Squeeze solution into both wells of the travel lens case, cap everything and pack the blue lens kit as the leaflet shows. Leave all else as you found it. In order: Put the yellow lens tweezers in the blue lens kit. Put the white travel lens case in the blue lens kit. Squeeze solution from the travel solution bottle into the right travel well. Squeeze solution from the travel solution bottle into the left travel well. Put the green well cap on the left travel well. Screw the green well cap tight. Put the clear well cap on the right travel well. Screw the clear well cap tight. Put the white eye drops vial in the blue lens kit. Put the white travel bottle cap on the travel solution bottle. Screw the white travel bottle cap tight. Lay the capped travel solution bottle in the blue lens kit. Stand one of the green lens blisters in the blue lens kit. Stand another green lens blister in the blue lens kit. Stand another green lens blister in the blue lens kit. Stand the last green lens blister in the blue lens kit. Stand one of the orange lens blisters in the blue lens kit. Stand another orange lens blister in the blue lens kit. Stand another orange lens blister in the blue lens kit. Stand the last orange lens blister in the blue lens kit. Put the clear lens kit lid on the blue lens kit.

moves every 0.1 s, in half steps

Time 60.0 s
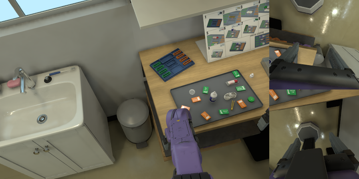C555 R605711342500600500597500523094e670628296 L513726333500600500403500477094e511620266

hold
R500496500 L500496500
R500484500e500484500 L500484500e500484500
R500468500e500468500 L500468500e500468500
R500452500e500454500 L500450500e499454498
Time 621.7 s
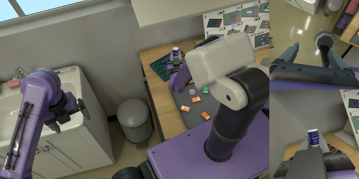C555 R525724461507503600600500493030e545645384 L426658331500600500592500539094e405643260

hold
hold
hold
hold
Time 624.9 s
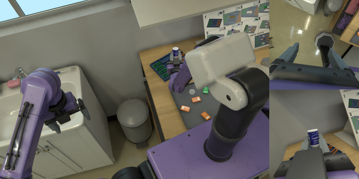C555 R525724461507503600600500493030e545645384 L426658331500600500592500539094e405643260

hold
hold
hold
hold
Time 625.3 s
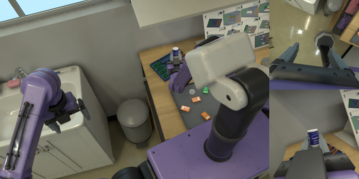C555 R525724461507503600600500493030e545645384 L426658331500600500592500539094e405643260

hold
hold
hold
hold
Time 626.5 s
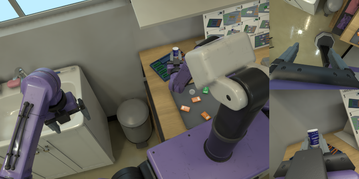C555 R525724461507503600600500493030e545645384 L426658331500600500592500539094e405643260

hold
hold
hold
hold
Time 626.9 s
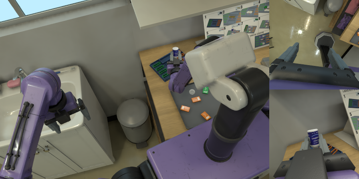C555 R525724461507503600600500493030e545645384 L426658331500600500592500539094e405643260

hold
hold
hold
hold
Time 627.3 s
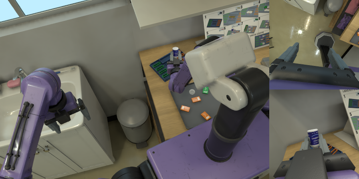C555 R525724461507503600600500493030e545645384 L426658331500600500592500539094e405643260

hold
hold
hold
hold
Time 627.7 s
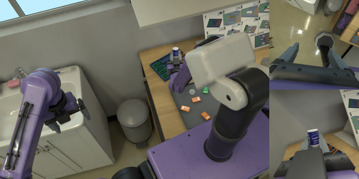C555 R525724461507503600600500493030e545645384 L426658331500600500592500539094e405643260

hold
hold
hold
hold
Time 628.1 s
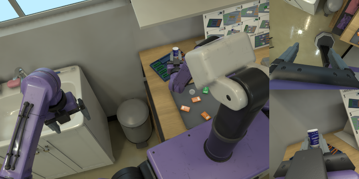C555 R525724461507503600600500493030e545645384 L426658331500600500592500539094e405643260

hold
hold
hold
hold
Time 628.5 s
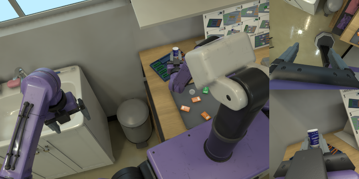C555 R525724461507503600600500493030e545645384 L426658331500600500592500539094e405643260

hold
hold
hold
hold
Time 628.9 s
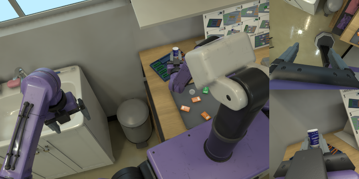C555 R525724461507503600600500493030e545645384 L426658331500600500592500539094e405643260

hold
hold
hold
hold
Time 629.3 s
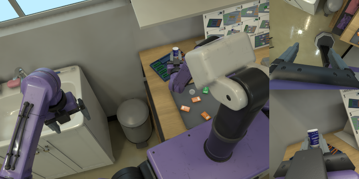C555 R525724461507503600600500493030e545645384 L426658331500600500592500539094e405643260

hold
hold
hold
hold
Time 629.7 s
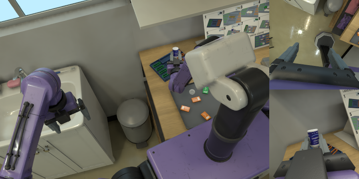C555 R525724461507503600600500493030e545645384 L426658331500600500592500539094e405643260

hold
hold
hold
hold
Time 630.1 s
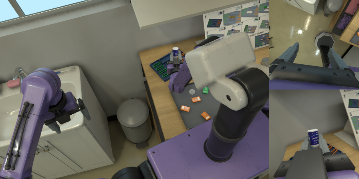C555 R525724461507503600600500493030e545645384 L426658331500600500592500539094e405643260

hold
hold
hold
hold
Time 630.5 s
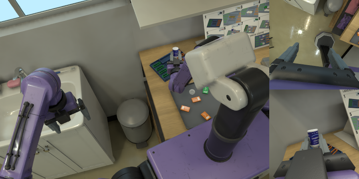C555 R525724461507503600600500493030e545645384 L426658331500600500592500539094e405643260

hold
hold
hold
hold
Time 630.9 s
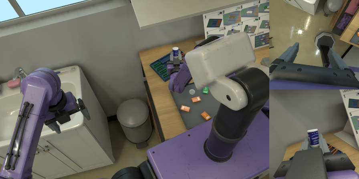C555 R525724461507503600600500493030e545645384 L426658331500600500592500539094e405643260

hold
hold
hold
hold
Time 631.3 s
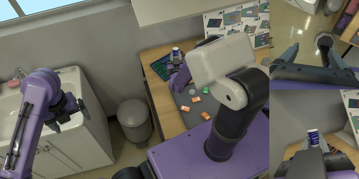C555 R525724461507503600600500493030e545645384 L426658331500600500592500539094e405643260

hold
hold
hold
hold
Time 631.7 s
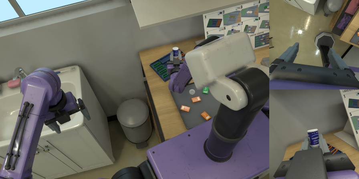C555 R525724461507503600600500493030e545645384 L426658331500600500592500539094e405643260

hold
hold
hold
hold
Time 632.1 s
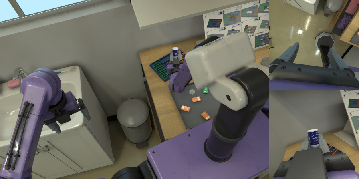C555 R525724461507503600600500493030e545645384 L426658331500600500592500539094e405643260

hold
hold
hold
hold
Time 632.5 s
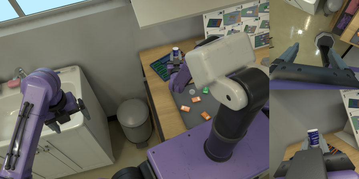C555 R525724461507503600600500493030e545645384 L426658331500600500592500539094e405643260

hold
hold
hold
hold
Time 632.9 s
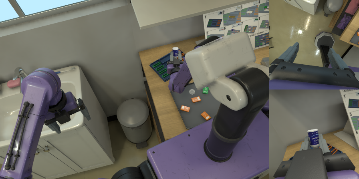C555 R525724461507503600600500493030e545645384 L426658331500600500592500539094e405643260

hold
hold
hold
hold
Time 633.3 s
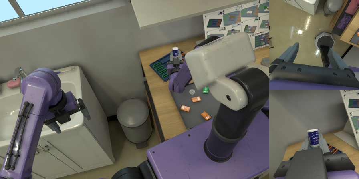C555 R525724461507503600600500493030e545645384 L426658331500600500592500539094e405643260

hold
hold
hold
hold
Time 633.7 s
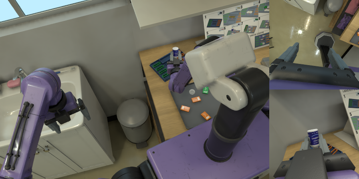C555 R525724461507503600600500493030e545645384 L426658331500600500592500539094e405643260

hold
hold
hold
hold
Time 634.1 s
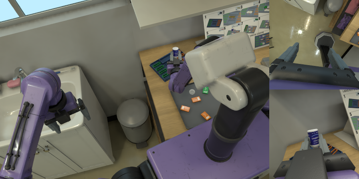C555 R525724461507503600600500493030e545645384 L426658331500600500592500539094e405643260

hold
hold
hold
hold
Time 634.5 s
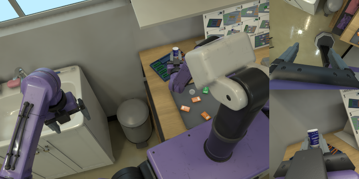C555 R525724461507503600600500493030e545645384 L426658331500600500592500539094e405643260

hold
hold
hold
hold
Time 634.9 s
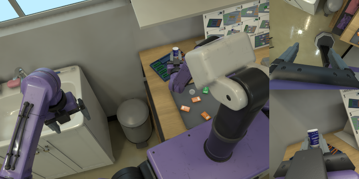C555 R525724461507503600600500493030e545645384 L426658331500600500592500539094e405643260

hold
hold
hold
hold
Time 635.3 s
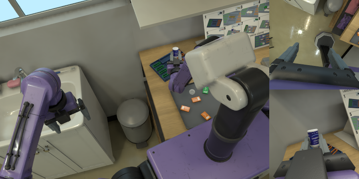C555 R525724461507503600600500493030e545645384 L426658331500600500592500539094e405643260

hold
hold
hold
hold
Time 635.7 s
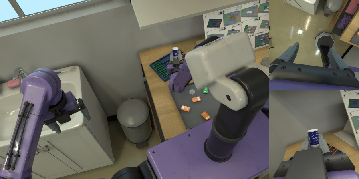C555 R525724461507503600600500493030e545645384 L426658331500600500592500539094e405643260

hold
hold
hold
hold
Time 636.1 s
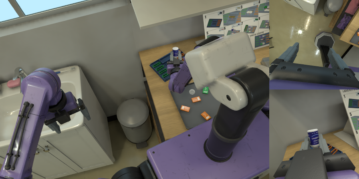C555 R525724461507503600600500493030e545645384 L426658331500600500592500539094e405643260

hold
hold
hold
hold
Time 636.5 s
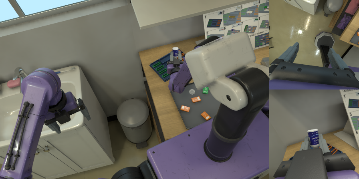C555 R525724461507503600600500493030e545645384 L426658331500600500592500539094e405643260

hold
hold
hold
hold
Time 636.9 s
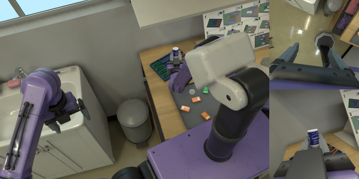C555 R525724461507503600600500493030e545645384 L426658331500600500592500539094e405643260

hold
hold
hold
hold
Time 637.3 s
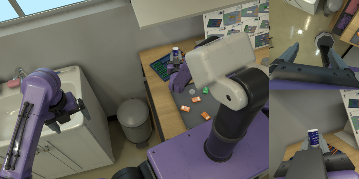C555 R525724461507503600600500493030e545645384 L426658331500600500592500539094e405643260

hold
hold
hold
hold
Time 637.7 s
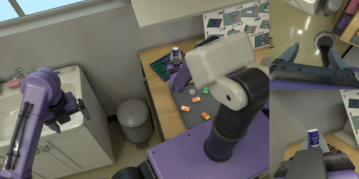C555 R525724461507503600600500493030e545645384 L426658331500600500592500539094e405643260

hold
hold
hold
hold
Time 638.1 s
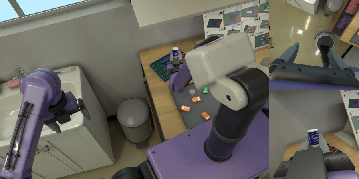C555 R525724461507503600600500493030e545645384 L426658331500600500592500539094e405643260

hold
hold
hold
hold
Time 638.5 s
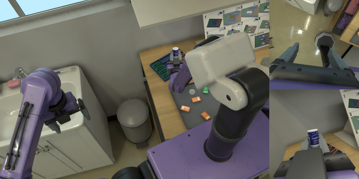C555 R525724461507503600600500493030e545645384 L426658331500600500592500539094e405643260

hold
hold
hold
hold
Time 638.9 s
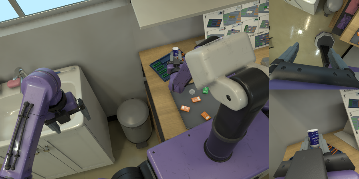C555 R525724461507503600600500493030e545645384 L426658331500600500592500539094e405643260

hold
hold
hold
hold
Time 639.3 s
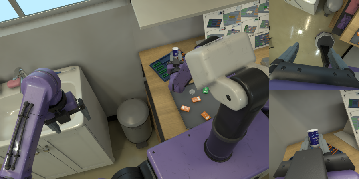C555 R525724461507503600600500493030e545645384 L426658331500600500592500539094e405643260

hold
hold
hold
hold
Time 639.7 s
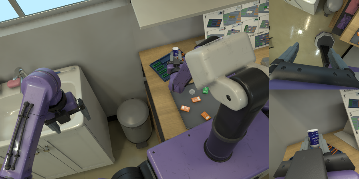C555 R525724461507503600600500493030e545645384 L426658331500600500592500539094e405643260

hold
hold
hold
hold
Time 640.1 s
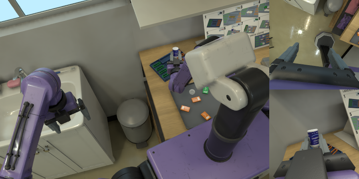C555 R525724461507503600600500493030e545645384 L426658331500600500592500539094e405643260

hold
hold
hold
hold
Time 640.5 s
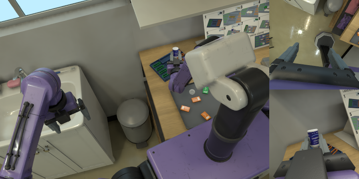C555 R525724461507503600600500493030e545645384 L426658331500600500592500539094e405643260

hold
hold
hold
hold
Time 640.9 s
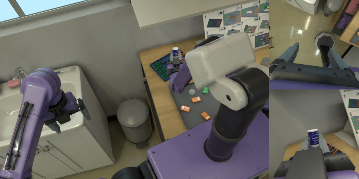C555 R525724461507503600600500493030e545645384 L426658331500600500592500539094e405643260

hold
hold
hold
hold
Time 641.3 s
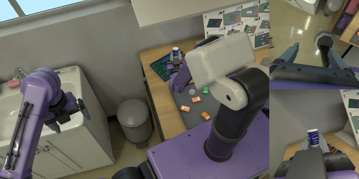C555 R525724461507503600600500493030e545645384 L426658331500600500592500539094e405643260

hold
hold
hold
hold
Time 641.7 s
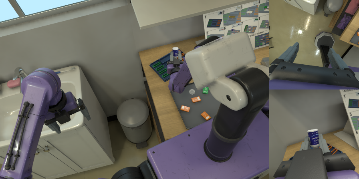C555 R525724461507503600600500493030e545645384 L426658331500600500592500539094e405643260

hold
hold
hold
hold
